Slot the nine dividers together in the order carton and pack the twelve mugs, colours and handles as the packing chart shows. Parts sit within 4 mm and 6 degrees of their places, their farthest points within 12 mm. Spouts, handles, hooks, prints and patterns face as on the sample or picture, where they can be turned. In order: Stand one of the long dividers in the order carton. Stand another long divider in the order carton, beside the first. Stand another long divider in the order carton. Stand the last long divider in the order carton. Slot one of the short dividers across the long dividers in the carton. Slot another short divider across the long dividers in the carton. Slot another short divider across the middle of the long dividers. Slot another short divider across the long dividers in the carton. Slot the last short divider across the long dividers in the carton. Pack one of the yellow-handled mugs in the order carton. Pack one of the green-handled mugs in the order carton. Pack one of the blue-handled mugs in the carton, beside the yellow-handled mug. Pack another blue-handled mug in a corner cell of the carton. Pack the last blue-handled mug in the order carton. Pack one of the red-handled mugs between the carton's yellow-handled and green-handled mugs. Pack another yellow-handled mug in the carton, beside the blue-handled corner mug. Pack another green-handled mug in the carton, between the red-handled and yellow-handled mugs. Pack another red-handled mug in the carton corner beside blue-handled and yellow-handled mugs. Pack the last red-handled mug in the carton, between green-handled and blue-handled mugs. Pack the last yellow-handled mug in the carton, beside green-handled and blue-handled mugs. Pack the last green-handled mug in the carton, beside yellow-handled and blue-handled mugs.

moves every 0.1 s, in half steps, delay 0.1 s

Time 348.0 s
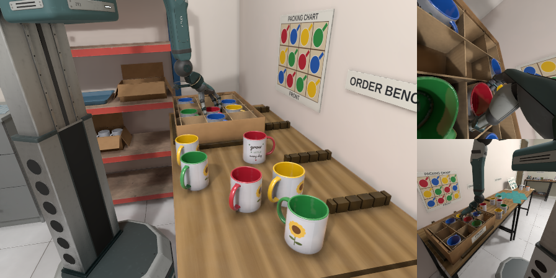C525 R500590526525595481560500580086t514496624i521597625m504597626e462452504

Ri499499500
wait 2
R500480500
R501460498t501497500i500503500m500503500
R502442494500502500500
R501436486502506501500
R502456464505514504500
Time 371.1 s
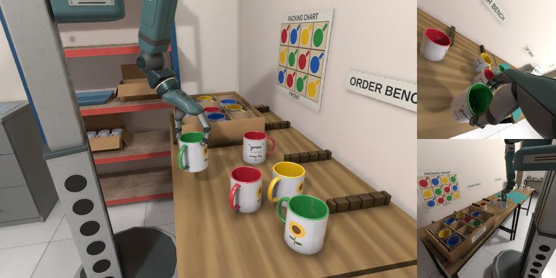C525 R485570411497600493587499451072t515504625i522592626m504590625e481430411

R506448509502496501500
R513472522502490501500
R527488547500482500500
R539494571500474500500
R542498588500468500500
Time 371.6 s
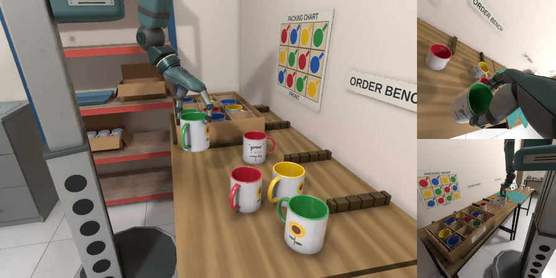C525 R489560419497600493591500460072t515504625i522592626m504590625e485422421

R539498596500466500500
R532498601500466500500
R528496603501466498500
R521496605501466498500
R515496608500466500500
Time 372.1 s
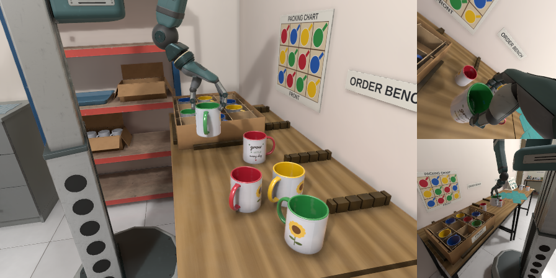C525 R497560442499600492599500487072t515504625i522592626m504590625e492422440

R506496609502466501500
R500496607502466501500
R495498598501468498500
R491498586501474498500
R492498558502482501500
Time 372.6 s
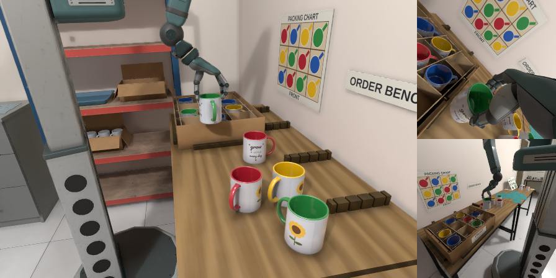C525 R499559469502600492598500519072t515504625i522592626m504590625e494421466

R496498532500490500500
R498498513
hold
hold
hold
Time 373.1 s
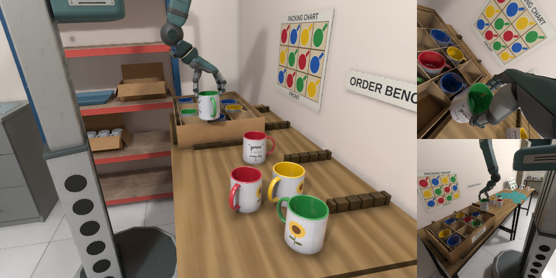C525 R497559477502600492596500528072t515504625i522592626m504590625e493421474

hold
R500498500500500500500 B501500501
B508500511
B520501529
R502498504 B531501547
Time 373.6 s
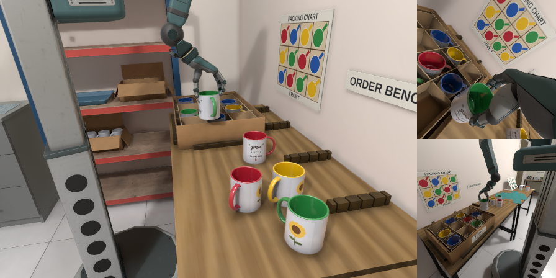C525 R498559480503600493595500530072t515504625i522592626m504590625e495421479

B537502555
R502500504 B537502554
B529501543
R497496498 B516501523
hold
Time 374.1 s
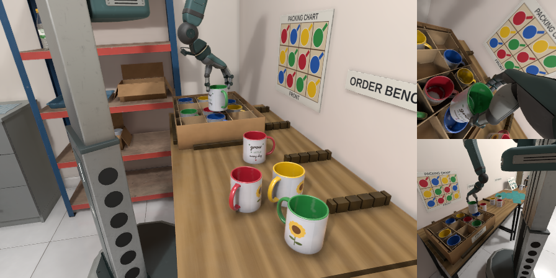C525 R508560507503600493589500546072t516504625i522592626m504590625e503421503

R496496495
hold
hold
hold
hold
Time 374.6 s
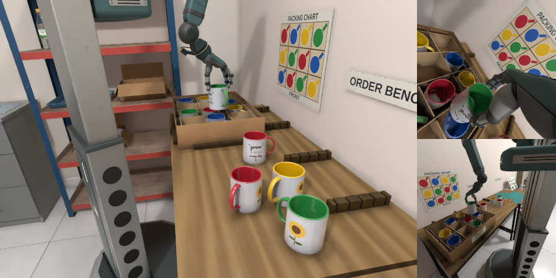C525 R507559507504600493589500546072t515504625i522592626m504590625e503421502

hold
R500498507500498500500
R500498520500494500500
R498498543500488500500
R494500568500480500500
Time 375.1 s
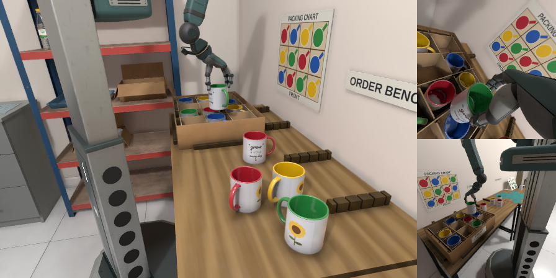C525 R507559510504600493587500549072t515504625i522592626m504590625e502421506

R491500590500474500500
R482500601502472501500
R473500607503470500500
R467500605503470500500
R463500597502474501500
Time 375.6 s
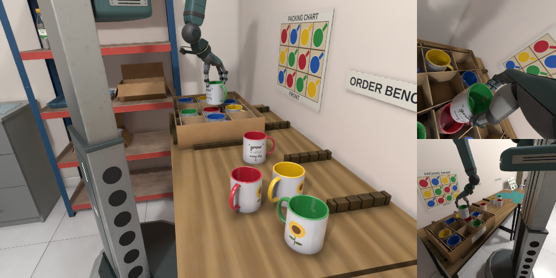C525 R504560532505600495574500567072t515504625i522592626m504590625e493420520

R463498584502476501500
R472498559502484501500
R483498530502492501500
R492498511
hold
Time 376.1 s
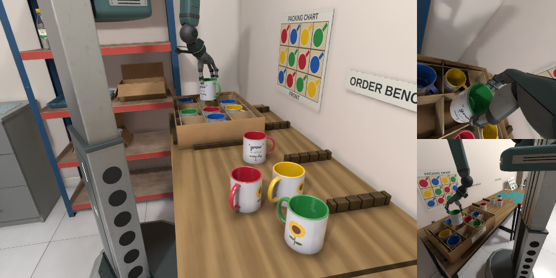C525 R496560550505600496561500579072t515504625i522592626m504590625e483420531

hold
hold
R499512502501500498500
R499524502
R500528500
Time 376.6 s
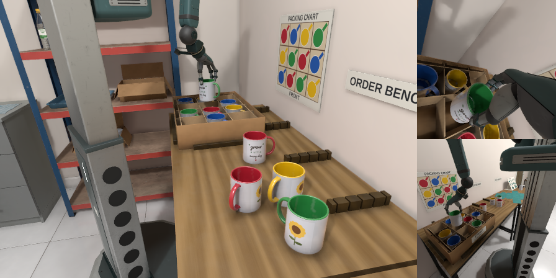C525 R496563551506600497560499580072t515504625i522592626m504590625e483421532

R500530500
R500546500
R500562500
R500570500
R500568500
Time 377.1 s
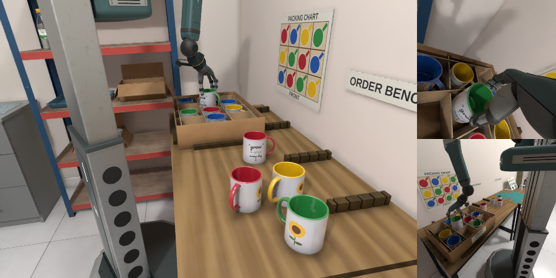C525 R496576551506600497560499580072t515504625i522592626m504590625e485434535

R498556499
R498542499
R500528500
R500518500t501539494
hold
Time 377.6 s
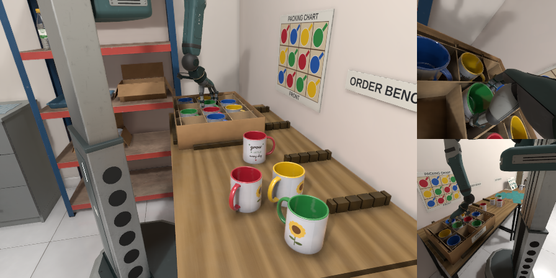C525 R496589551506600497560499580072t515504625i522592626m504590625e486448536

R498500499
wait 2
R500500500t501530497i498478499m501490499
Rt500510500i499492500m500497500
Rt500499500i500501500m500501500
Rt500497500i501504500m500503500
Rt500496500i500505500m500505500
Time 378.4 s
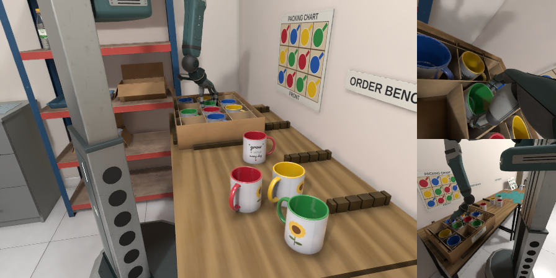C525 R496590551506600497560499580078t514500625i522595625m504592625e486450536

hold
Ri500500501m500504500
Rt501499500i500499500
Rt501499500i500499500
Rt501499500
Rt500499500
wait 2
R500482500
R500464500t500497500i499504500m500503500
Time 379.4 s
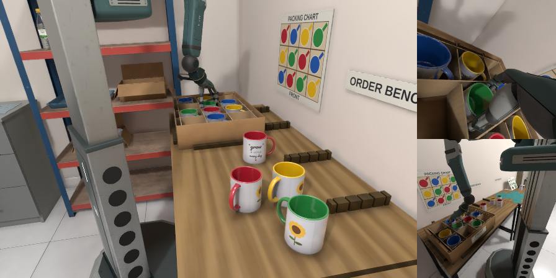C525 R496589551506600497560499580085t515497625i522597626m504597625e485450536

R504446498
R510436493500502500500
R528456479500510500500
R546484465500516500500
R561498451499520502500
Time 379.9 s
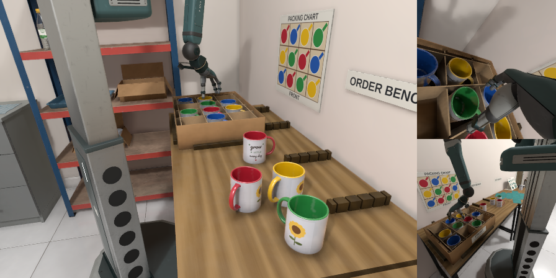C525 R501577547506600497566499575092t515494625i521601626m504600625e489437531

R570500442500524500500
R569502434500526500500
R568502428500526500500
R566500424500526500500
R561500421500526500500
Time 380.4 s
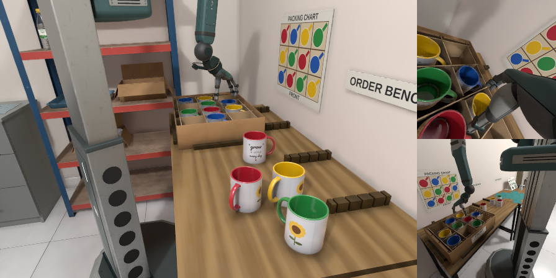C525 R520577530504600496582499558092t515494625i521601626m504600625e501436515

R558502418500524500500
R555502416498524499500
R551502411500526500500
R546502407500526500500
R541500404498524499500
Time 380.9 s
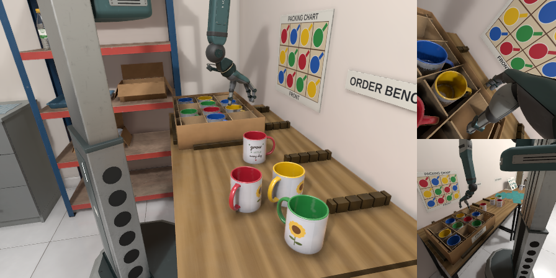C525 R534578508503600495593500536092t515494625i521601626m504600625e509437497

R537500403498524499500
R533502402500526500500
R528502399500526500500
R522502397500526500500
R517500396500526500500
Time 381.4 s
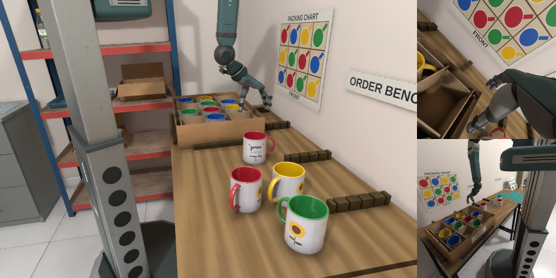C525 R543578482501600495599500513092t515494625i521601626m504600625e513437477

R513500395500524500500
R509502394498524499500
R503502392500524500500
R498502389500526500500
R492500390500526500500
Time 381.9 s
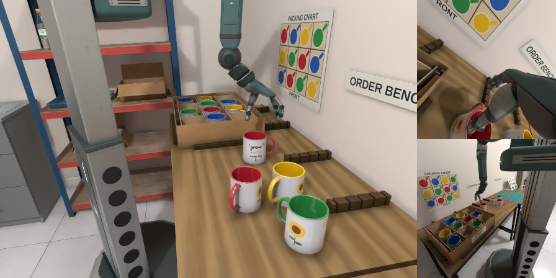C525 R545579453500600494599500489092t515494625i521601626m504600625e511438456

R485500392500524500500
R483500393500524500500
R478502392500526500500
R470502393500526500500
R464502394499524502500
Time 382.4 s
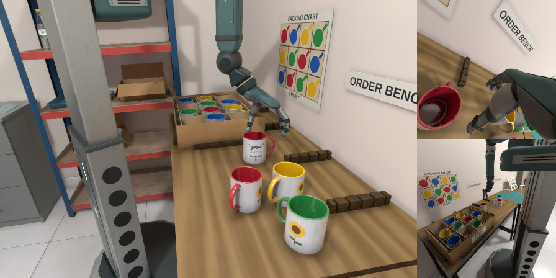C525 R541579428498600495594500467092t515494625i521601626m504600625e507438441

R460500396497524500500
R455500397498526499500
R449502398500526500500
R445502400500524500500
R445500410500522500500
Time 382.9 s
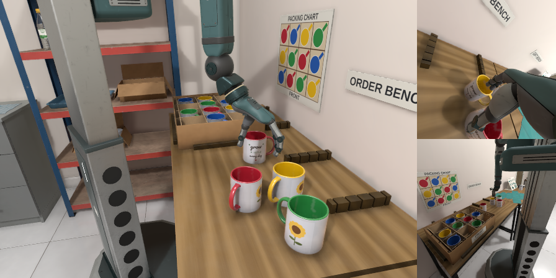C525 R528579397497600496583500444092t515494625i521601626m504600625e495439420

R447500424500520500500
R464500448500514500500
R479500472
R488500489499502502500
R495500496
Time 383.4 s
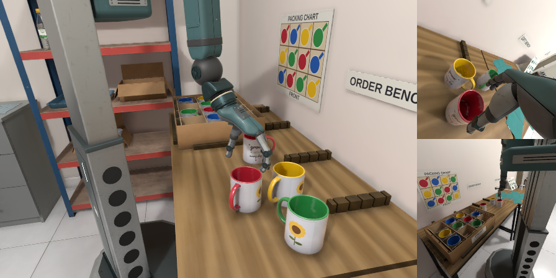C525 R520579385496600496576500435092t515494625i521601626m504600625e489439413

hold
hold
R500518500
R500538500
R500544500
R500540500
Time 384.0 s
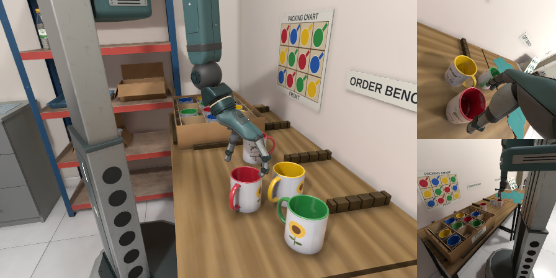C525 R520584385496600496576500435092t515494625i521601626m504600625e489443412

R499530502
R500520500
R500510500
hold
hold
